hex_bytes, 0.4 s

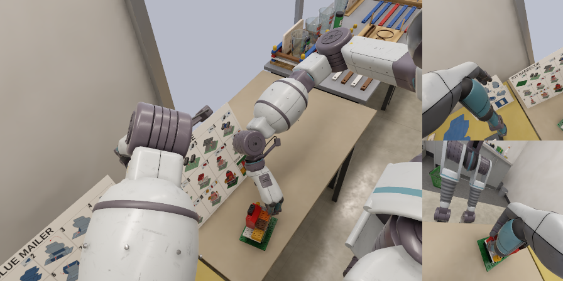R 85 967 545, 1 100 -3, 30 -4 -95, 5, tips 21 39 153, 24 74 155, 9 55 79. L -195 547 408, 0 100 0, 77 0 -64, 119, tips 22 14 152, 30 -130 154, 6 -130 154. Base. Camera 1052, -9 74 67, 99 12 0

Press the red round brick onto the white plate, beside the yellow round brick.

8057FE6F4800800800E457FF7C37FF7F38598008007F3876800800800800800800000800800800800800800800800800800800800
